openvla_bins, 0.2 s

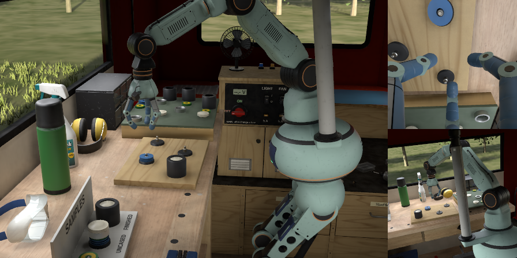R -159 -18 1516, 0 94 33, -78 -21 59, 48, tips 0 -32 147, 28 16 147, -28 16 147. Base. Camera 609, 0 -94 -33

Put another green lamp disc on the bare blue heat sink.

122 108 161 129 112 123 89 128 128 128 128 128 128 128 128 128 128 128 128
